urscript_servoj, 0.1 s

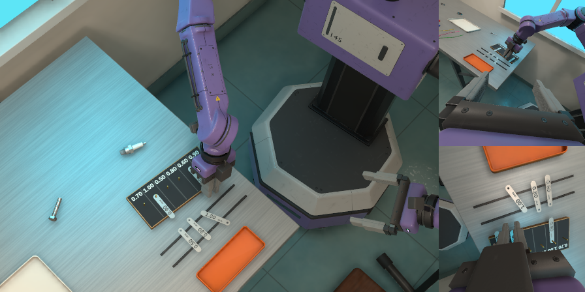R joints 115 26 57 87 90 65 139, 601 -91 39, 25 14 -96, 95 -24 21, 12. L joints 140 80 49 110 137 65 -73, 487 218 225, 23 -88 -42, -94 -31 13, 94. Torso joints 620. Camera 1159 240 1654, -37 -21 -90, -59 81 5
servoj([2.0078, 0.4464, 0.9871, 1.5143, 1.5706, 1.1399, 2.4230]) # right
rq_move(223) # right
servoj([2.4442, 1.3989, 0.8523, 1.9215, 2.3895, 1.1365, -1.2731]) # left
rq_move(0) # left
set_torso([0.620])

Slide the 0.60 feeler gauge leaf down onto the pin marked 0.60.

servoj([2.0075, 0.4365, 0.9820, 1.5105, 1.5656, 1.1445, 2.4324]) # right
rq_move(232) # right
